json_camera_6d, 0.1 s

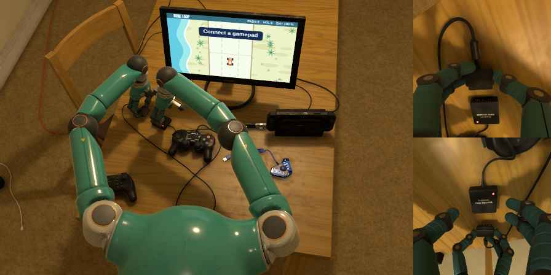R -159 -89 1615, -13 45 88, -49 74 -45, 67, tips 0 -43 145, 12 42 146, -12 42 146. L -248 -113 1678, -5 57 82, 63 -62 47, 29, tips 0 23 144, 12 -17 144, -12 -31 147. Base. Camera 2097, -6 -56 -83
{"right": {"position": [-0.159, -0.089, 1.615], "rotation": [0.859, 0.497, -0.123, -0.494, 0.741, -0.454], "gripper": 0.067, "thumb": [0.000, -0.043, 0.145], "index": [0.012, 0.042, 0.146], "middle": [-0.012, 0.042, 0.146]}, "left": {"position": [-0.248, -0.113, 1.678], "rotation": [-0.772, -0.544, 0.330, 0.634, -0.616, 0.467], "gripper": 0.029, "thumb": [0.000, 0.023, 0.144], "index": [0.012, -0.017, 0.144], "middle": [-0.012, -0.031, 0.147]}, "base": [0.000, 0.000, 0.000]}

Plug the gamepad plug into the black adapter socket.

{"right": {"position": [-0.160, -0.087, 1.616], "rotation": [0.857, 0.502, -0.118, -0.496, 0.738, -0.458], "gripper": 0.067, "thumb": [0.000, -0.043, 0.145], "index": [0.012, 0.042, 0.146], "middle": [-0.012, 0.042, 0.146]}, "left": {"position": [-0.245, -0.107, 1.683], "rotation": [-0.772, -0.547, 0.324, 0.634, -0.619, 0.464], "gripper": 0.014, "thumb": [0.000, -0.001, 0.134], "index": [0.012, -0.013, 0.143], "middle": [-0.012, 0.001, 0.135]}, "base": [0.000, 0.000, 0.000]}
